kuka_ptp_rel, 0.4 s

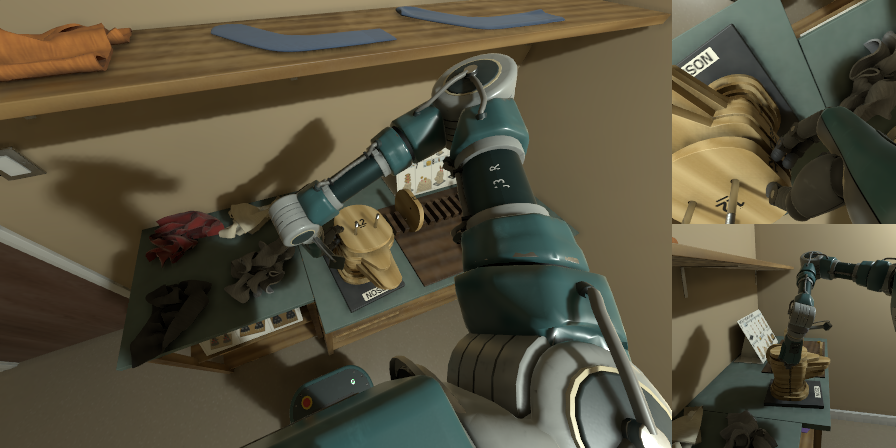R joints 103 30 -123 123 67 -82 -15, 435 -145 221, 42 -77 -48, -7 50 -86, 21, tips 14 29 124, 24 64 126, 7 65 125, -10 40 60, -22 40 54. Torso joints 807. Base. Head -20 53. Camera 123 -28 719, 56 -20 -80, -34 -94 0

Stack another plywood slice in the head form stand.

PTP_REL {A1 -0.25, A2 3.05, A3 1.56, A4 -0.43, A5 2.11, A6 3.76, A7 -3.36}
GRIP(8.2)
SET_thumb({thumb_x 0.9, thumb_y 8.4, thumb_z -2.2})
SET_index({index_x -0.4, index_y -4.5, index_z -1.3})
SET_middle({middle_x 0.0, middle_y -3.8, middle_z -1.0})
SET_ring({ring_x 0.1, ring_y 0.7, ring_z 1.7})
SET_little({little_x 0.1, little_y -0.6, little_z 2.0})
